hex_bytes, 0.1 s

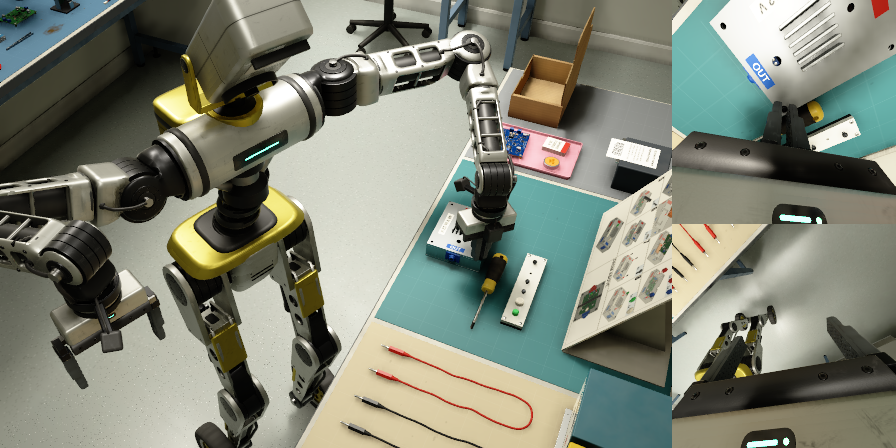R -318 806 553, 0 100 0, -76 0 -65, 110. L 281 1099 999, -1 100 0, 95 1 30, 8. Base. Camera 2005, -2 71 70, 100 2 0

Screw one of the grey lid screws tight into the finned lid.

8008008008008008000008008008008057FD80FFEF800800800
